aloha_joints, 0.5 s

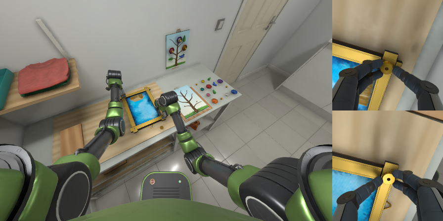R joints -26 18 103 13 -86 161, 540 31 856, -4 -3 -100, -67 -74 5, 18, tips 0 -18 145, 12 17 147, -12 17 146. L joints 10 41 65 -17 -73 -152, 734 366 856, -4 -3 -100, 79 61 -5, 17, tips 0 18 144, 12 -17 146, -12 -16 146. Torso joints 543. Base. Head 0 55. Camera 107 1 1538, 57 0 -82, 0 -100 0
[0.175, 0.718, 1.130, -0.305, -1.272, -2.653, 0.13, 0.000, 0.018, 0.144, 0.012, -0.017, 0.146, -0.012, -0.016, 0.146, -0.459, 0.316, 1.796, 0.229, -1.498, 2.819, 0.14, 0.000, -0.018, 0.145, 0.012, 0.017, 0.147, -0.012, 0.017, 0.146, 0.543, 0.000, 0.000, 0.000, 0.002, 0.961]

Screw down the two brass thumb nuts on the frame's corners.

[0.133, 0.834, 0.920, -0.620, -1.529, -1.932, 0.22, 0.000, 0.023, 0.145, 0.012, -0.023, 0.146, -0.012, -0.021, 0.145, -0.399, 0.387, 1.693, 0.603, -1.748, 2.188, 0.21, 0.000, -0.022, 0.144, 0.012, 0.023, 0.147, -0.012, 0.022, 0.146, 0.543, 0.000, 0.000, 0.000, 0.001, 0.960]
